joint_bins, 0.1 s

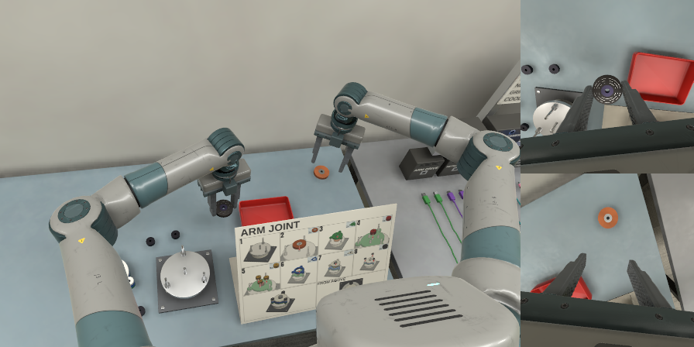R joints 84 44 -92 85 -94 83 -102, 675 -323 154, -1 0 -100, -61 -79 1, 77. L joints 75 17 -83 90 -104 93 82, 612 21 130, -1 0 -100, 17 -98 -1, 53. Torso joints 800. Base. Camera 59 170 1079, 54 -24 -80, -29 -95 9

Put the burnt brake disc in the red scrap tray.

123 122 128 111 127 123 125 153 128 117 126 118 128 126 111 85 128 128 128 128
